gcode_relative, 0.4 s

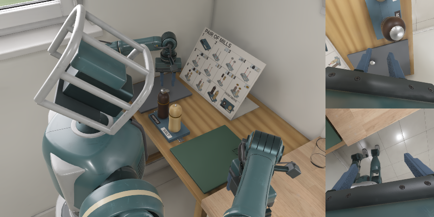R 333 -250 325, 0 0 -100, 0 -100 0, 110. L 397 472 170, 0 -1 -100, -96 29 0, 38. Base. Camera 15 -558 977, 25 71 -66, 95 -32 2

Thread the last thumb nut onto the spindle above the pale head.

T2 G91 G1 X14.8 Y34.6 Z-25.8 A0.2 B0.2 C43.4 S37.5
